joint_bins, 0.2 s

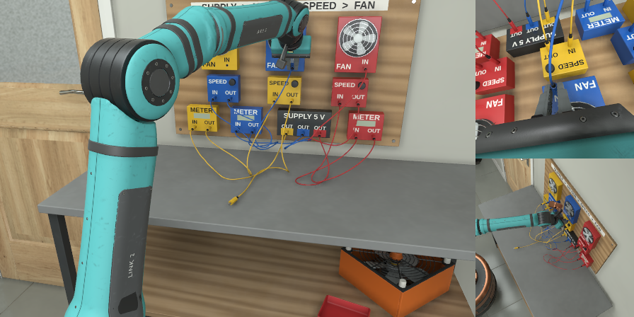R joints -1 10 77 21 48 -28, 915 79 320, 70 28 -66, -38 93 0, 11. Camera -182 -471 499, 76 53 -37, 57 -82 -2

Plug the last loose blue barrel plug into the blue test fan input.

127 130 125 127 128 129 0
